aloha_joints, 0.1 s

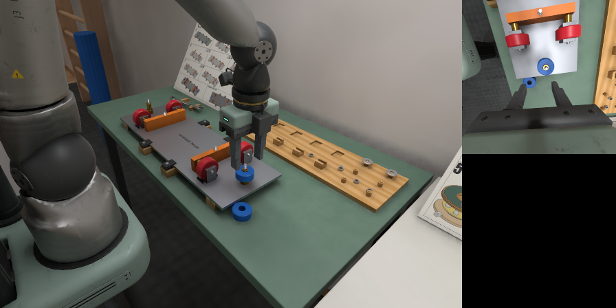R joints 66 3 49 131 -3 47 -104, 361 -107 94, 0 1 -100, 100 -3 0, 52. Torso joints 476. Base. Camera 27 -465 423, 53 65 -55, 78 -62 1
[1.160, 0.051, 0.853, 2.295, -0.045, 0.814, -1.822, 0.47, 0.476, 0.000, 0.000, 0.000]

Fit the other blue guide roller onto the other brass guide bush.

[0.919, 0.052, 0.540, 2.350, -0.031, 0.747, -1.930, 0.47, 0.476, 0.000, 0.000, 0.000]
